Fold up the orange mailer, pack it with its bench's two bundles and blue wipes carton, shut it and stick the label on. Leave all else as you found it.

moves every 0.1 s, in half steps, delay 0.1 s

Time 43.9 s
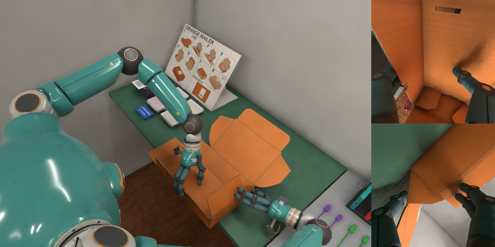C545 R555694365425518563441439447098t500441646i512559646m488553647e541656292 L507704375499589454572533562084t500548645i512447647m488446646e454613438

R458482481512496463500t500502500
R458484481506500473500t500503500i500496501m500502499
R469490489503500484500t500504500m500503499 L494520497m500502500
R484498499501500492500t500506501
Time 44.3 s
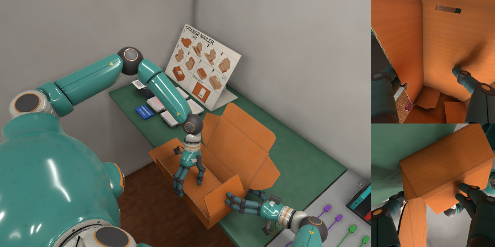C545 R547691360428530562431458441100t500439645i512558646m488554647e542648273 L507704375499589454572533561084t500547645i512447646m488445646e454614438

R493502505i500497502m500502500 Lm500503501
Rt500507501
Lt500502501
Ri500497501 Li500503501
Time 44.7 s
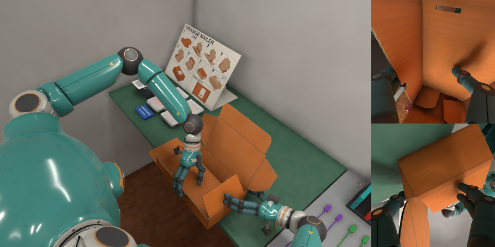C545 R546690360428532562431459441099t500440645i512557647m488557646e542646271 L507704375499589454572533561084t500547645i512446646m488445646e454614438

Rt500506501 Lt500500501i500504501m500506501
Rt500507501
R492502501502504500500
R488502498502506500500 L496524497
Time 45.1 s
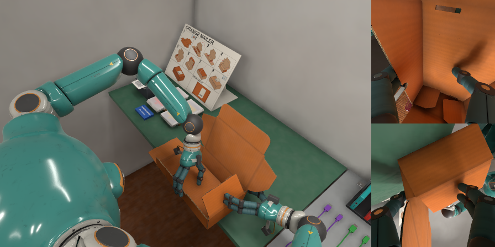C545 R546690360428532562431459441098t500442645i512556647m488557647e542646271 L507704375499589454572533561084t500547645i512446647m488445647e454614438

R485502495500506498500 Li500504500
R485504493500506498500
R489504494
R492504499i500499500
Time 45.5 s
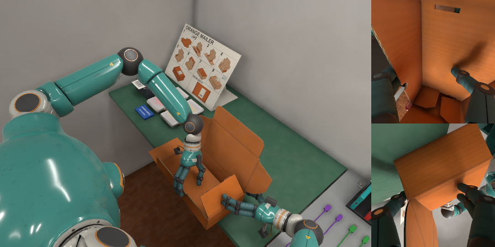C545 R544690358431532565428459444097t500442645i512555647m488557647e541645266 L507704375499589454572533561081t500544645i512448646m488445647e454614438

Lt500504500i500502500m500504500
Li500501500m500503500
Ri500500501 Lt500505500
L494522497497500508500t500506501
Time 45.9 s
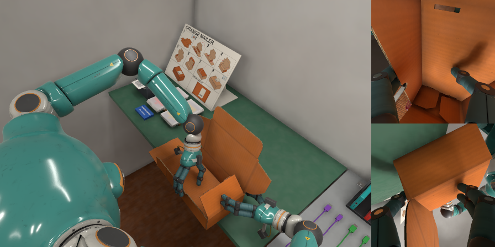C545 R544690358431532565428459444097t500442645i512555647m488557647e541645266 L507704375499588453572533561081t500544644i512448646m488446646e454614438

R491506503501506496500 L493524495499500504500i500500501m500502501
R484508501500518490500i500499500 L491526494502500498500
R479510503497524483500i500499500 L491526494505502497500
R479516507493524479500 Lt500507501
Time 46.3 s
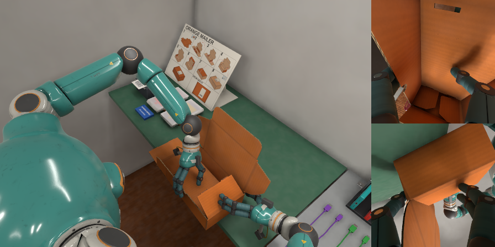C545 R543691358439535571422463451098t500442645i512558647m488557647e540643261 L507705375502590456573529562081t500544644i512447647m488445647e454613437

R482520509490518474500
R485526508486512473500
R489524504487510480500i500497500 Lt500506501i500501500
Lm500503500
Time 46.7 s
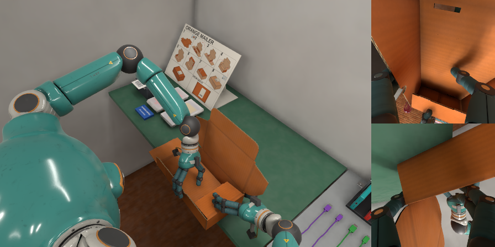C545 R540694360456551574410475463098t500443645i512558646m488557647e538636254 L507705375503590457574527562081t500544644i512447647m488445647e454611437

Ri500497500
hold
Rt500504501i500497501 Lm500502500
R503508496495506493500t500496501i500505501m500507500 Lm500501500
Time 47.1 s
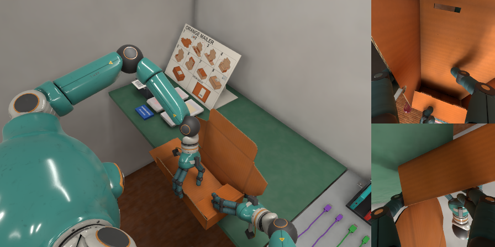C545 R540694360458553574409477465097t500443645i512557646m488557647e538634254 L507705375503590457574527562080t500544644i512447647m488446646e454611437

R509506491485518481500t500493501i500508501m500509500 Lt500507501
R514502488478528476500t500495501i500505501m500505500
R508500487479528480500t500497500i500503501
R500500486480526487500t500499499i500501500
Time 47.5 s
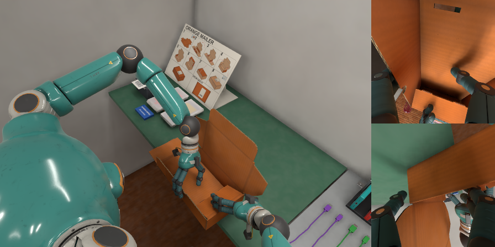C545 R541694359476565572403485481110t500437647i512564647m488564647e537627252 L507705375503590457574527562081t500544644i512447647m488446646e454611437

R498502486478524488500e499440508
R498502486477524490500t500504499i500499499m500496500e500448514
R496502487477526492500i500498499m500495500e501464516
R496502487475528494500i500497499e503476517
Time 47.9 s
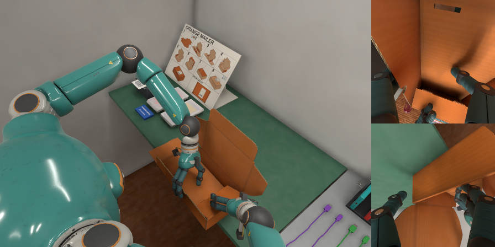C545 R541694356493577564400490501106t500439646i512562647m488561647e537615253 L507705375503590457574527562081t500544644i512447647m488446646e454611437

R494504487472528496500t500499500i500501500m500499500e506498515
R494504487470532497500t500506501i500495501m500494501e511506522
R490506488467536501500t500516502i500487502m500487502
R487504490465540502500t500519501i500484502m500485501
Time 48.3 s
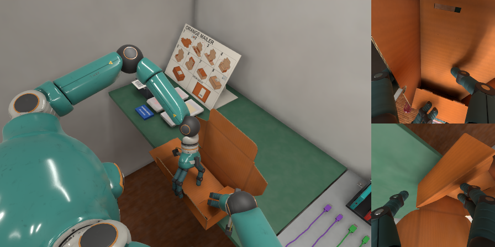C545 R539694353506587549403494522102t500441646i512561647m488558647e538612256 L507705375503590457574527562081t500544644i512447647m488446646e454611437

R487506492465540504500t500521499i500481501m500483500
R487508494469538505500t500511499i500486500m500490499
R488510496473538504500t500513497i500483498m500488498
R490510498477538502500t500502499i500491499m500497499
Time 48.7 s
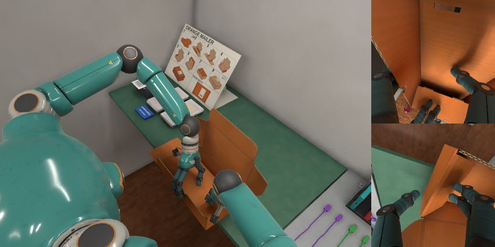C545 R535695350513597521415500553061t500464646i512546648m488539647e542612268 L507705375503590457574527562081t500544644i512447647m488446646e454611437

R492510499480536501500t500495500i500498500m500504500e511500556
R494512501480532497500t500487501i500505500m500510500e509500558
R496516501481528491500t500486501i500508500m500511500e506506562
R499518504482522487500m500507500
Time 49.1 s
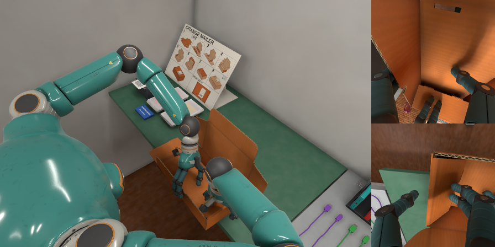C545 R533697350517598503432510573067t500459646i512545647m488542647e545613280 L507705375503590457574527562081t500544644i512447647m488446646e454611437

R501522504484512485500e506532554
R503522505486506484500t500506499i500493500m500494500e507584530
R503524507486502486500e505610521
R503524509488502488500e499596520
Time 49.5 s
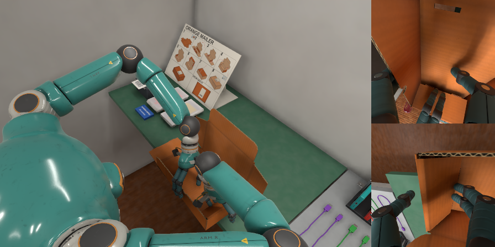C545 R533701351528596490440525576072t500456646i512546646m488544647e546622290 L507705375503590457574527562081t500544644i512447647m488446646e454611437

R501518506t500505500i500494500m500495500e495558515
R502508502499500496500t500505500i500494500m500495500e497520506
Rt500505500i500493500m500495500
Rt500504500i500493500m500494500
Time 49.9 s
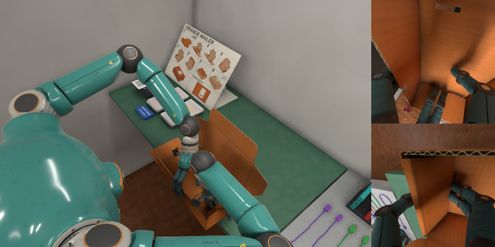C545 R533703352533594487442531576061t500463645i512542646m488539647e546635293 L507705375503590457574527562081t500544644i512447647m488446646e454611437

Rt500504499i500493499m500494499
Rt500504499i500492499m500494499
Rt500504499m500494499
Rt500503500i500493500
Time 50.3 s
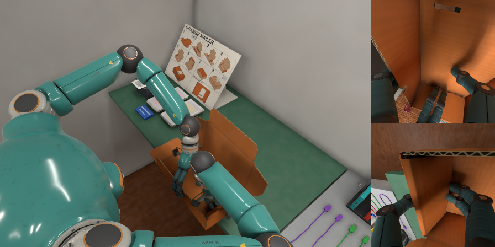C545 R533703352533594487442531576051t500467645i512538646m488534646e546635293 L507705375503590457574527562081t500544644i512447647m488446646e454611437

Rt500503500i500493500m500495500
hold
Rt500503500i500493500m500496500
Rt500503500m500496500
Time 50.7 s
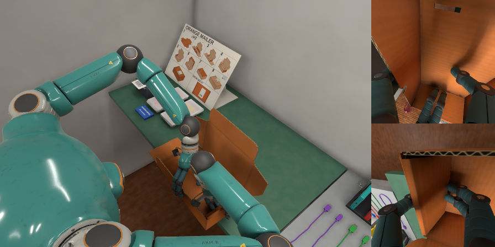C545 R533703352533594487442531576044t500471644i512534646m488530646e546635293 L507705375503590457574527562081t500544644i512447647m488446646e454611437

Ri500494500m500496500
Rt500503500i500493499m500495499
hold
Rt500503500i500494499m500496499
